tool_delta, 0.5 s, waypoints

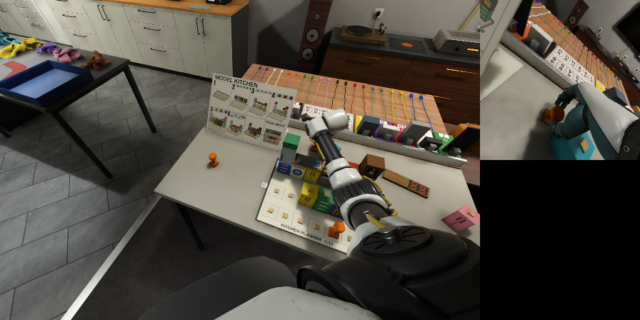R 349 635 636, 0 100 0, 37 0 93, 33, tips 15 24 124, 24 72 125, 6 72 125, -10 40 66, -22 39 59. Base. Head -24 50. Camera 695, 0 77 64, 100 0 0

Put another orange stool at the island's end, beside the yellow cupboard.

R500500500500500500481t501510498i499494499m500495499r500500498l501501498 B500500500
